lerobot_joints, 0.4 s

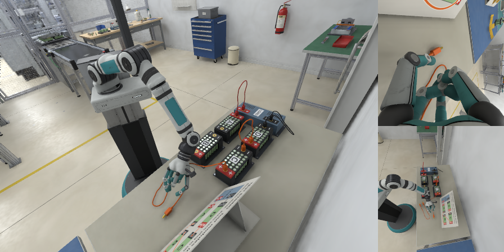R joints -31 67 83 112 -54 40, 658 144 80, 42 -63 -66, -74 -65 16, 25, tips 0 -32 146, -14 5 113, 9 13 147, -8 12 146, 21 7 89. Torso joints 886. Base. Camera 1119 141 805, -74 21 -64, 36 92 -12
{"j1.pos": -31.4, "j2.pos": 66.6, "j3.pos": 83.3, "j4.pos": 111.9, "j5.pos": -54.4, "j6.pos": 40.0, "grip.pos": 16, "thumb_x.pos": 0.0, "thumb_y.pos": -31.5, "thumb_z.pos": 145.9, "index_x.pos": -13.9, "index_y.pos": 4.9, "index_z.pos": 113.1, "middle_x.pos": 9.1, "middle_y.pos": 13.1, "middle_z.pos": 147.0, "ring_x.pos": -8.4, "ring_y.pos": 11.7, "ring_z.pos": 146.4, "little_x.pos": 21.2, "little_y.pos": 7.2, "little_z.pos": 88.6, "t1.pos": 885.6, "forward.pos": 0.0, "left.pos": 0.0, "turn_left.pos": 0.0}

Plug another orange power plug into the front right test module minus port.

{"j1.pos": -30.0, "j2.pos": 70.7, "j3.pos": 74.9, "j4.pos": 121.0, "j5.pos": -55.6, "j6.pos": 47.3, "grip.pos": 16, "thumb_x.pos": 0.0, "thumb_y.pos": -31.7, "thumb_z.pos": 146.1, "index_x.pos": -19.1, "index_y.pos": 6.6, "index_z.pos": 103.6, "middle_x.pos": 8.8, "middle_y.pos": 12.7, "middle_z.pos": 146.5, "ring_x.pos": -8.0, "ring_y.pos": 11.7, "ring_z.pos": 146.3, "little_x.pos": 20.1, "little_y.pos": 6.8, "little_z.pos": 93.5, "t1.pos": 885.7, "forward.pos": -0.1, "left.pos": -0.1, "turn_left.pos": 0.0}
